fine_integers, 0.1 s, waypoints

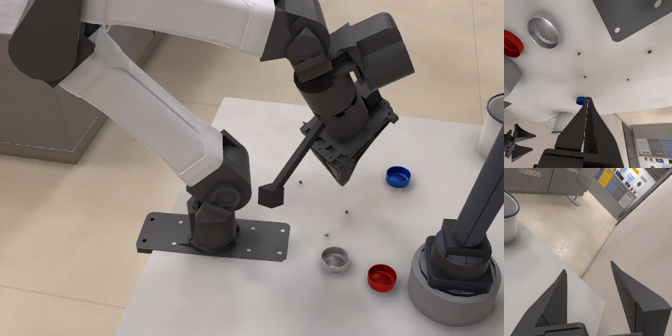R 271 -314 118, 91 14 -38, 38 -60 70, 75. L 124 138 63, 37 -34 -87, 73 69 5, 3. Camera -513 156 611, 76 12 -64, 14 -99 -2
27130,-31389,11807,20345,11351,14683,7500,12415,13755,6298,10589,24126,-2223,305

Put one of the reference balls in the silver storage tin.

27130,-31387,11806,20344,11351,14683,7500,7864,13016,6226,13241,23318,-2848,0
